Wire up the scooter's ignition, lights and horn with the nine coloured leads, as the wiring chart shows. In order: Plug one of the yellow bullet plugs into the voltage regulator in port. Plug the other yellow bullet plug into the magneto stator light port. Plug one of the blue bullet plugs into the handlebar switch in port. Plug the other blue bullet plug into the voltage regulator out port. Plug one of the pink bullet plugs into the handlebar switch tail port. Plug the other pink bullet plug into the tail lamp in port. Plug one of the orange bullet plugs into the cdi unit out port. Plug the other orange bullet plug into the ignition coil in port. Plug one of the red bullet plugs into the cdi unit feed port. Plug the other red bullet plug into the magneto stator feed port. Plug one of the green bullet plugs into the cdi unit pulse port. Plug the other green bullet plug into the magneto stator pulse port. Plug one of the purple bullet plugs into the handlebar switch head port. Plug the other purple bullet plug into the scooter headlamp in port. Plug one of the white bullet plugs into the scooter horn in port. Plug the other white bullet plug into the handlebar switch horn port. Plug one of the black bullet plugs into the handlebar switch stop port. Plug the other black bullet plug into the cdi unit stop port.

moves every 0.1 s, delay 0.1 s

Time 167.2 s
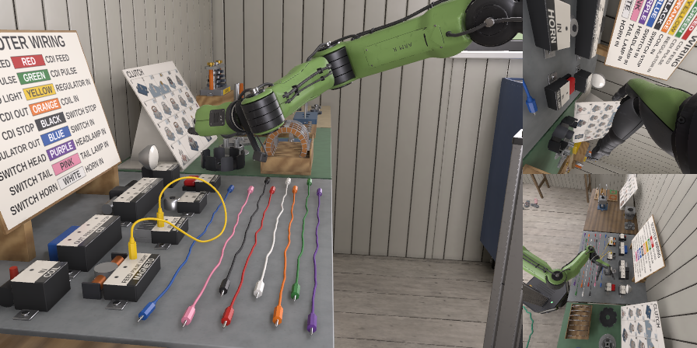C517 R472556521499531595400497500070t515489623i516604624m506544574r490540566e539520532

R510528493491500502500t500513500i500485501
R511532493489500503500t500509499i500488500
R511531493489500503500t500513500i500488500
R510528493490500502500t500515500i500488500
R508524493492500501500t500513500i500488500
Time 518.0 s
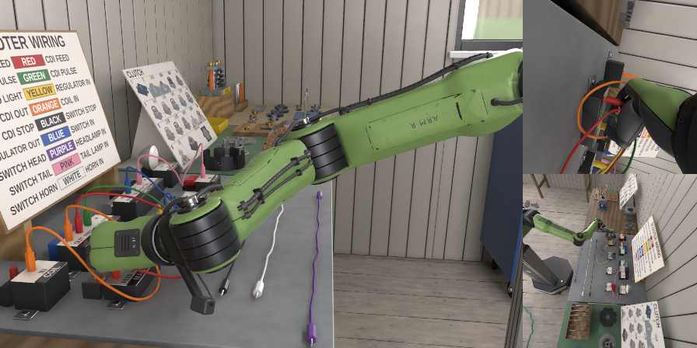C517 R449582414480544588402496479000t515536605i519556608m507544563r490542556e520548438

R500504502501501499500
R500498501501502499500
R500497501501502499500
R500497501
Rt502513493i502488492m500500503r500499502
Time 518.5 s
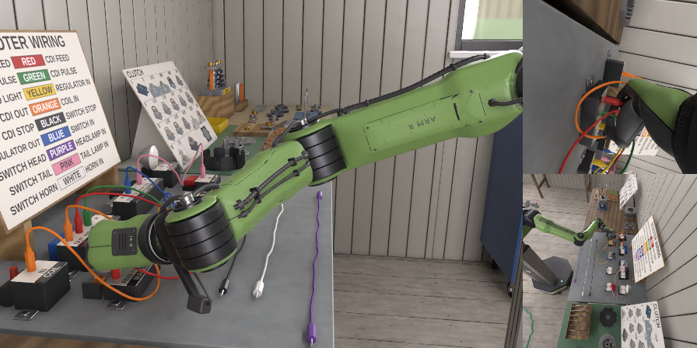C517 R449581414482544588402497481000t517536606i519556607m507545562r490544555e520548438

Rt501503498i501499497m500499506r500499505
Rt500496502i498506500m500501508r500497507
Rt499494502i496507500m500501508r500499506
Rt499494502i497506501m499500508r500499505
Rt500498499i499503500m499500505r500499504
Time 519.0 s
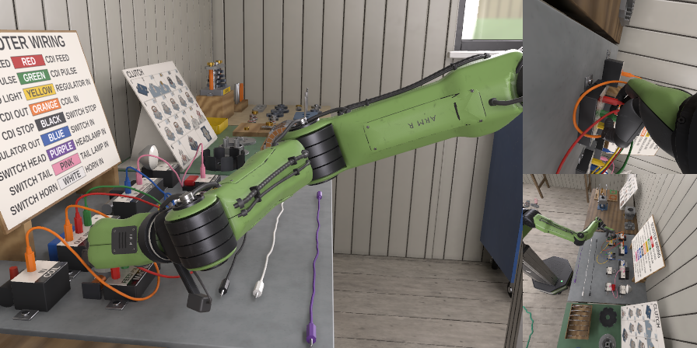C517 R449580414482543588402497481008t517531607i518563608m507544572r490541563e519548438

Ri500501500m500500504r500499502
R500500499t500499499i500501500
R501494495m500500502
R502486491500499500500m500500501
R502474491501500501500
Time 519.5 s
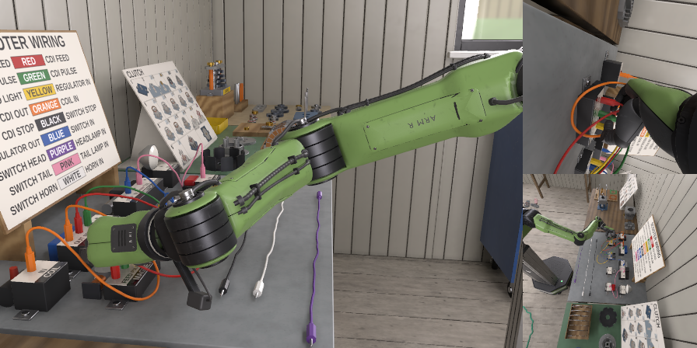C517 R449579412482544588402497481011t517528606i518565608m506544577r490540566e519548437

R502463494502502501500m500499499
R503456494501503502500m500499498
R506456491500501503500m500500498
R513470480499494505500
R521488470497487506500m500501499
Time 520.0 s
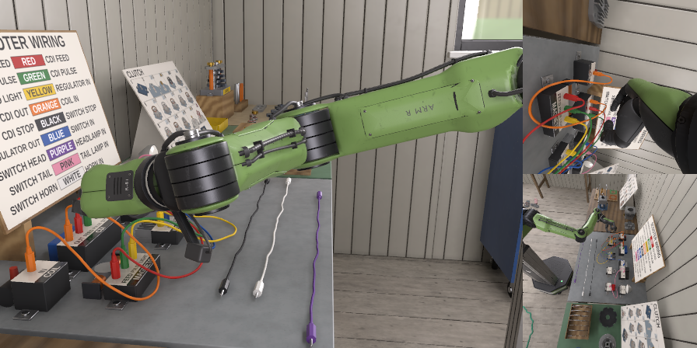C517 R451559407481542588402494482011t517528606i518565608m506543575r490540566e516541435

R526499466494485506500
R528502467492485506500
R528504468490486505500
R528505469488486504500
R528506471487487502500
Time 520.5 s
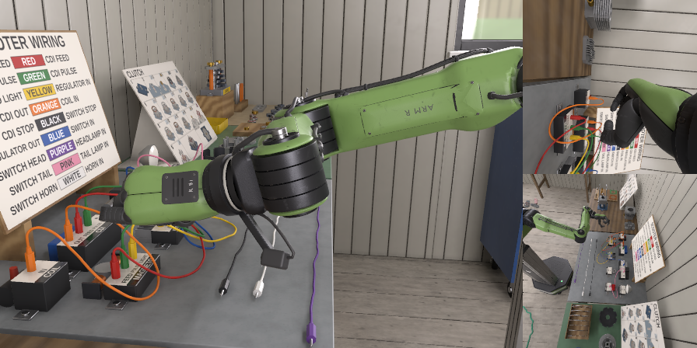C517 R464559389453550573412479458011t517528606i518565608m506544575r490540566e517540437

R528506472487488501500
R528506473486488500500
R527506474486488500500
R526506475486489499500
R525505477487490498500
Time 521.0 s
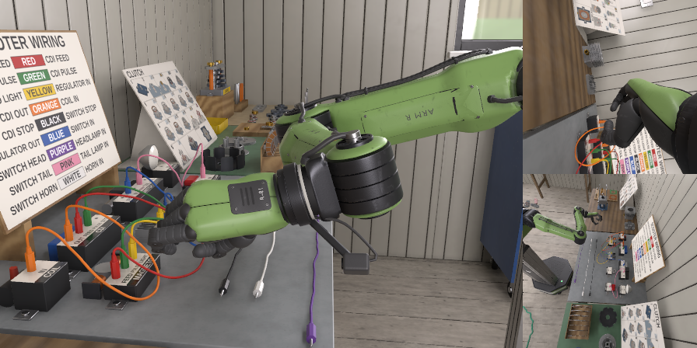C517 R478562374438564546423465446011t517528606i518565608m506544575r490540566e518542439

R523505479488491497500
R520505482489492497500
R517504486491493498500
R514502489493495498500
R508501493496497499500
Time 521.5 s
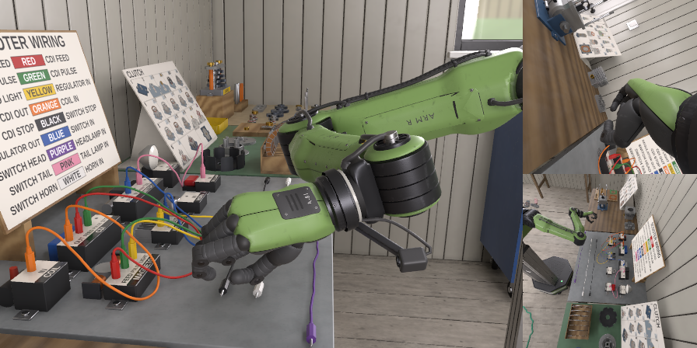C517 R489565364436574522430458442011t517528606i518565608m506544575r490540566e519545440

hold
R500500499500500500500
R500500500
hold
B499500492
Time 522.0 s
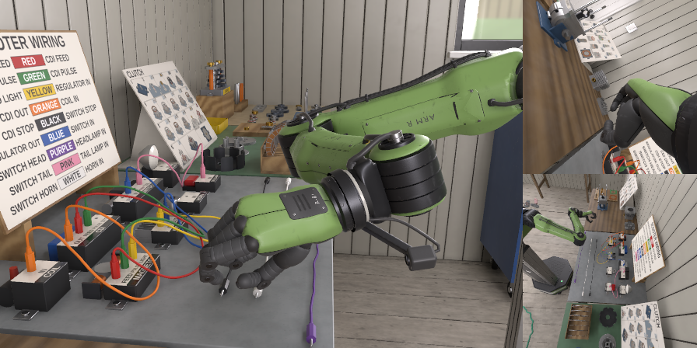C517 R490565363437575520431457442011t517528606i518565608m506544575r490540566e519546439

B496500477
B494500460
B492500447
R500500502 B490501437
B489501430
